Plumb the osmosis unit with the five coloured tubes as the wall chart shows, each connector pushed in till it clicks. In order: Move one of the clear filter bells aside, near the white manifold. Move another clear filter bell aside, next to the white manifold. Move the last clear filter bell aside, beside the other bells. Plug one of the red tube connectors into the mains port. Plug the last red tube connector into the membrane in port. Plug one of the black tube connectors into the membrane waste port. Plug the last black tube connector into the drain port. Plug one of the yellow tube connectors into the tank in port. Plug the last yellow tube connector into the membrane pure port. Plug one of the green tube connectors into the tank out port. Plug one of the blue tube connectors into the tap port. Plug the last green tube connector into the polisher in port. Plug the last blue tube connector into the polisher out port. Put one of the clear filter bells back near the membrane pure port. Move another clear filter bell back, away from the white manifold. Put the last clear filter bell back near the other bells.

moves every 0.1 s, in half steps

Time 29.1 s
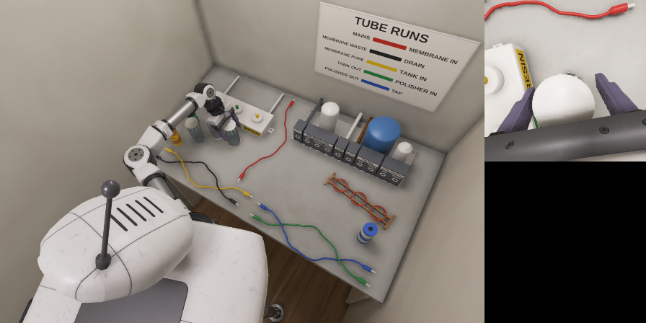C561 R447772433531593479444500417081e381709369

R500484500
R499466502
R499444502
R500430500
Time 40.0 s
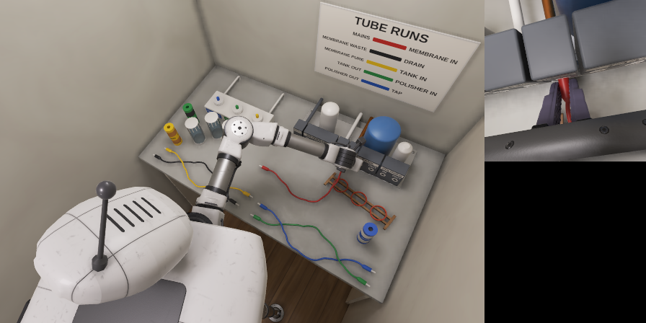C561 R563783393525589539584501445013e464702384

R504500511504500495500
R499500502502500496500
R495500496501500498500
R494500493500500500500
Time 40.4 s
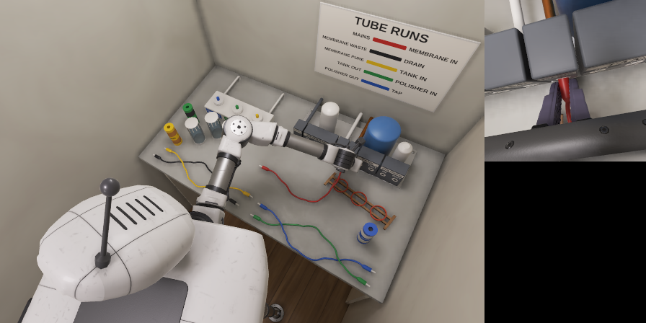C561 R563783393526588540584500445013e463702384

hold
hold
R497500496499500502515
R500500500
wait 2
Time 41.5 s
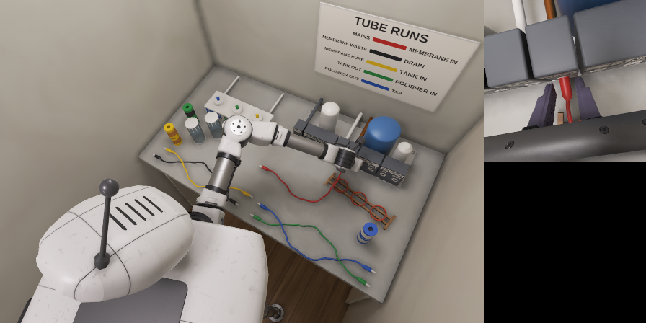C561 R562781393525588540585500447028e463701384

R487440490500486500500
R474424485498478499500
R451414486500468500500
R427416490500458500516
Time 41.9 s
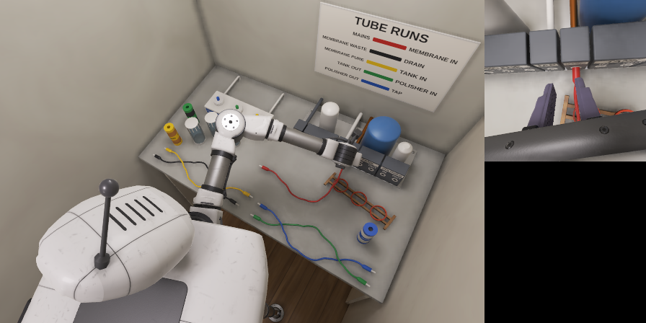C561 R555765390518588544593500463028e460692384

R404436497500450500500
R385462505500446500500e440454496
R376486510501444503500e435478502
R373496511501444503500e427510510
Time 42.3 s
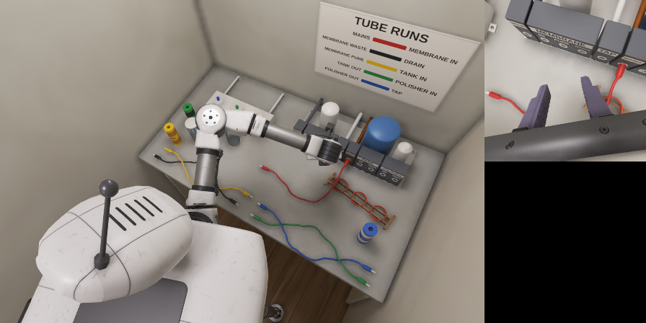C561 R531757392500588547600499501044e447683384

R375500512500446500500e421514507
R373502511500446500500
R372502508501446503500
R373502506501444503500
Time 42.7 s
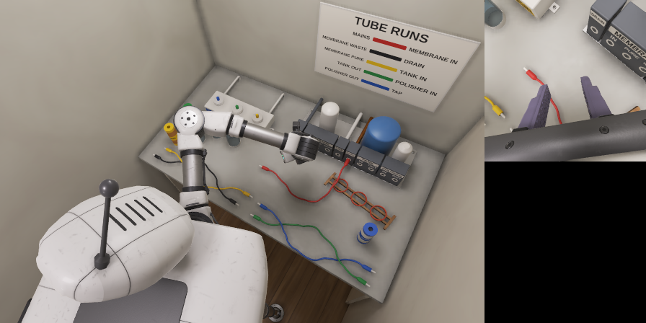C561 R504757394482588544592499539044e430684384

R377504508499440502500
R384506507499438502500
R407510505499440502500
R434514500499446502500
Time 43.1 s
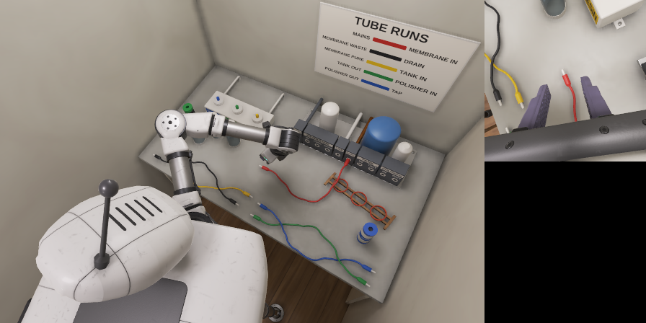C561 R482759396465588532567500575044e416683382

R463516498499456502500e496496498
R485512499502470501500e509492500
R496506500502484501500
hold
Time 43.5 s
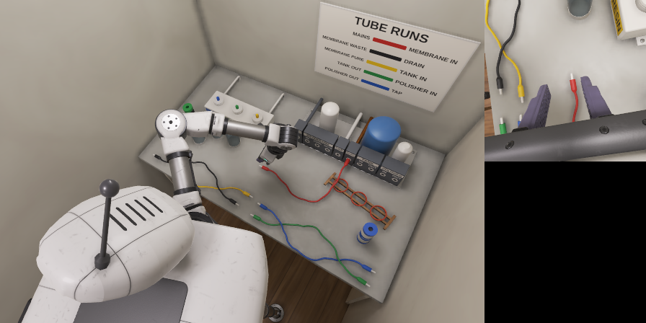C561 R479761396459588525551499586044e416683381

hold
hold
R502514501500502500484
R502532501
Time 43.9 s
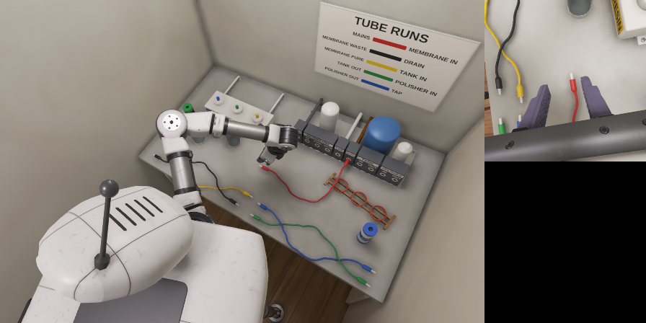C561 R479763396459588525552500586044e417683382

R501552503
R500566504498502499500
R500578504498504499500
R502580505500504500500
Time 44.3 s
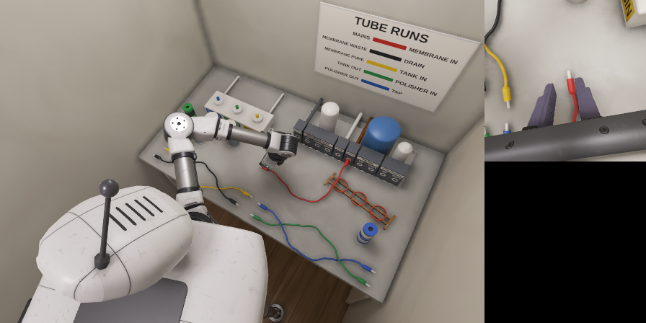C561 R479777397459588525553500585028e419691384

R502574505500504500500
R500564504
R502550501500502500500
R500536500
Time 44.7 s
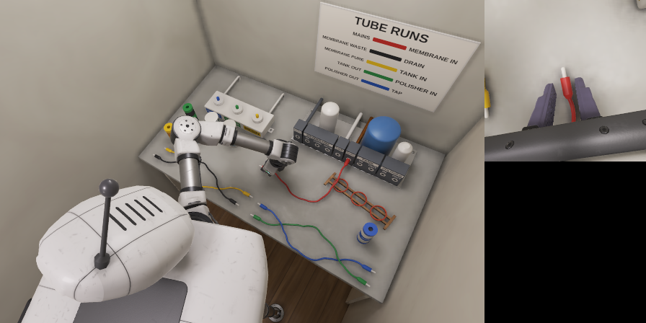C561 R480790397459588526554501584028e422699386

R500528500
R500524500
R500516500
R500506500
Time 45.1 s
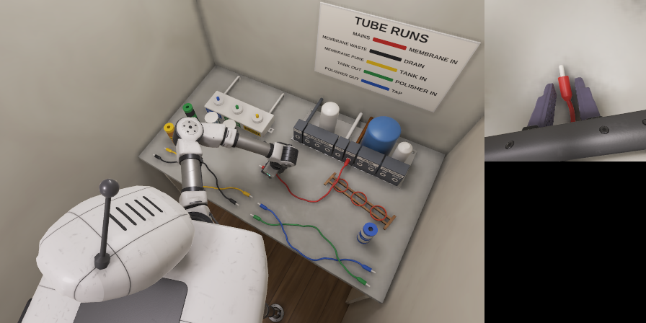C561 R479794397459588526554500584028e422702387

hold
R500500500500500500472
hold
hold
hold
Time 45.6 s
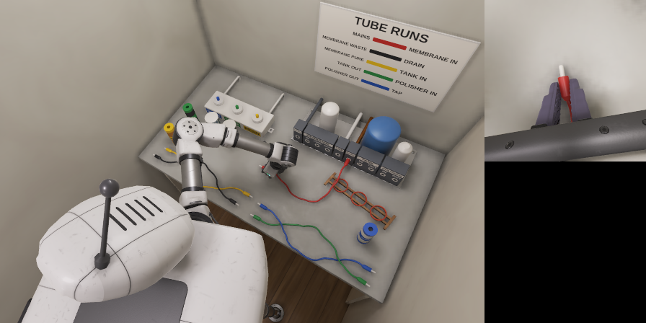C561 R479794397459588526554500584014e422702387

hold
hold
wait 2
R504484502500506500500
R510464502500514500500
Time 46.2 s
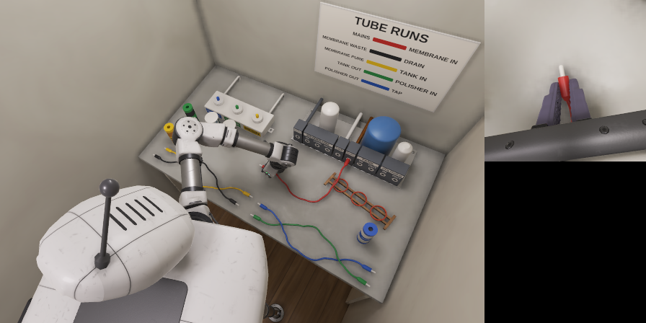C561 R480792398460588527557500582013e422701387

R522444504501528498500
R534432507501542498500
R546442511500558500500
R554460512500568500500
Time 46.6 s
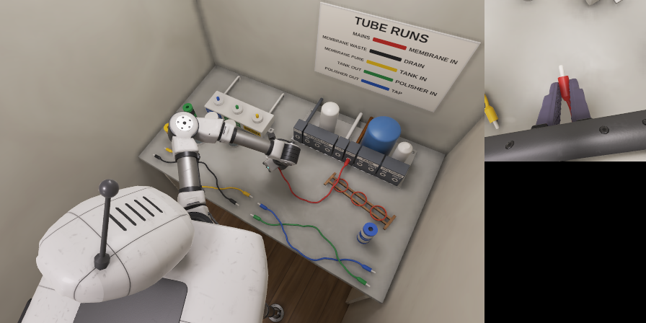C561 R488780399472588539582500558013e422692385

R560478513500572500500
R561490511500572500500
R562498509501572498500
R562500509501572498500
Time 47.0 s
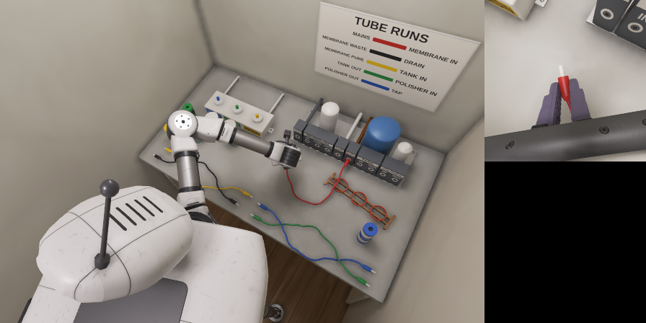C561 R501778401496587548600500508013e422688384

R562504514500572500500
R563510521500570500500
R562518532498566499500e499508502
R557524538499558497500
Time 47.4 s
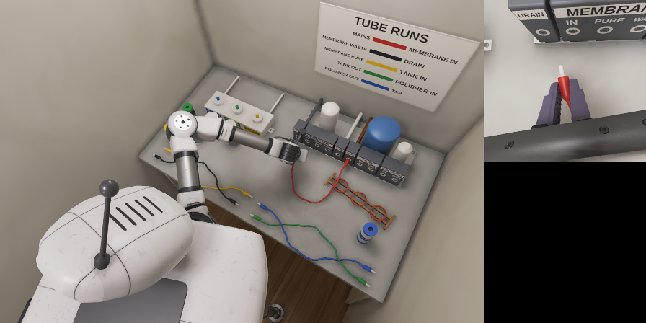C561 R515780406519588544592500460013e421689384

R543524536499542497500
R525520527500524500500
R510512516500510500500
R504504506
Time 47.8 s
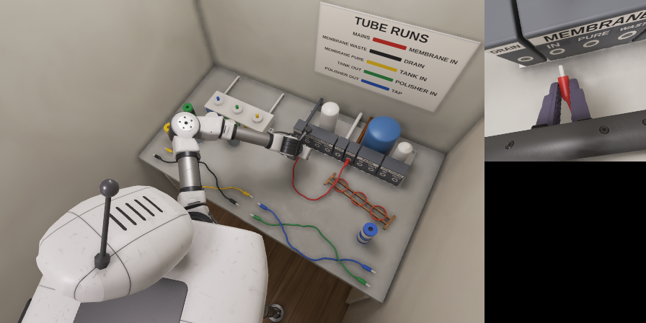C561 R519784411527587541584500446013e422692385

hold
R500500500500500500500
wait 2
R499500497
hold
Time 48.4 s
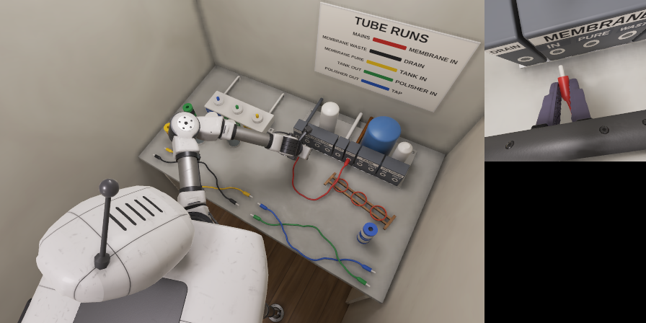C561 R519784411527587541584500446013e422693385

hold
hold
R506498510499500502500
R510496520497500501500
R512496521
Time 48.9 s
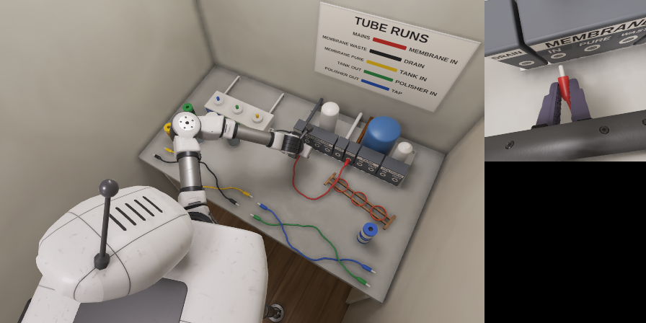C561 R521783413526588540584500446013e424693386

R512498517
R510500516
R510500516
R510500516502500501500
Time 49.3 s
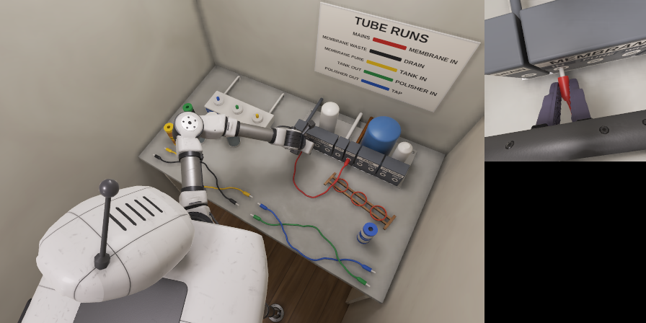C561 R523783416526588539584499446013e425693386

R511500519
R512500521
R513500524504500497500
R516500527506502496500
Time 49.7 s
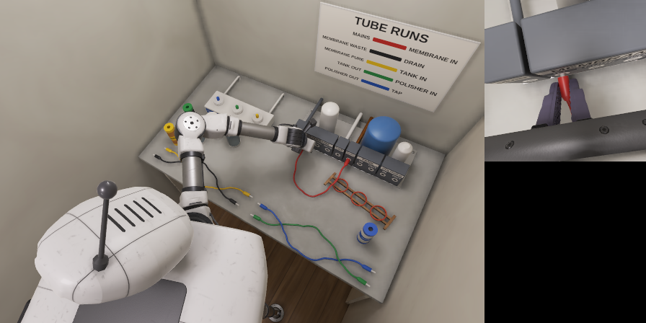C561 R524783417525589539584500446013e427694386

R517500530
R517500530506500496500
hold
hold
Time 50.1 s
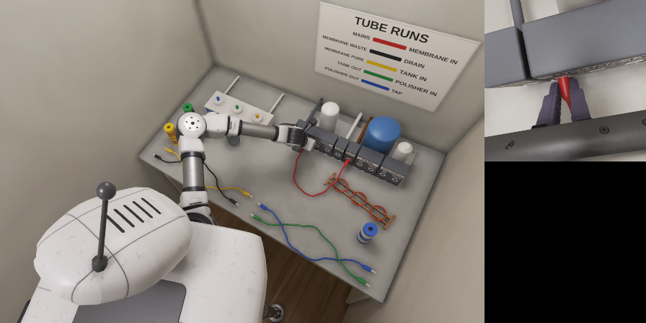C561 R524783418525588539584500446013e428694386

R509500518
R506500510504500497500e503494499
R501498503501500498500
R497498496
